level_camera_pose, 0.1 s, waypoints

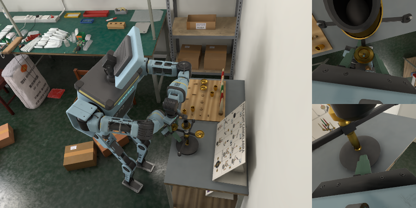R -18 1413 954, 59 53 -61, -72 1 -69, 0. L -47 1270 961, 0 100 1, -64 1 -77, 55. Base. Camera 1445, -9 73 67, 99 12 0
R496853489559553439428501431000 L488818490500600501436501423055 B500500500

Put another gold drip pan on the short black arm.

R496854488559554439428501431000 L489818490500600500436500423072
